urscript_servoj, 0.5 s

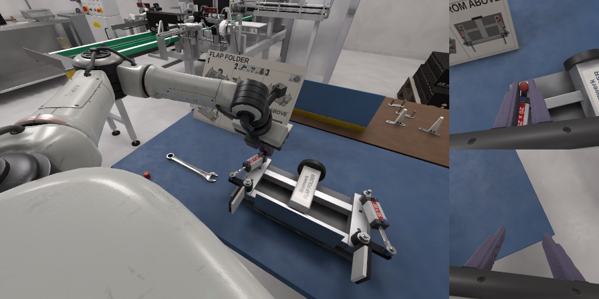R joints 85 80 -74 127 -102 85 63, 435 -349 144, 38 -3 -92, -28 -96 -8, 70. L joints 93 63 -97 122 -121 75 73, 511 284 95, 51 8 -85, 15 -99 0, 17. Torso joints 358. Base. Camera 125 60 484, 51 54 -67, 73 -68 0
servoj([1.4780, 1.4015, -1.2869, 2.2140, -1.7720, 1.4854, 1.1044]) # right
rq_move(115) # right
servoj([1.6208, 1.1015, -1.6880, 2.1247, -2.1075, 1.3078, 1.2670]) # left
rq_move(222) # left
set_torso([0.358])
set_base([0.000, 0.000, 0.0000])

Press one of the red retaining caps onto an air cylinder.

servoj([1.4795, 1.4007, -1.2859, 2.2128, -1.7704, 1.4876, 1.1039]) # right
servoj([1.6243, 1.1003, -1.6827, 2.1183, -2.0861, 1.3133, 1.2551]) # left
rq_move(254) # left
set_base([0.000, 0.000, -0.0003])
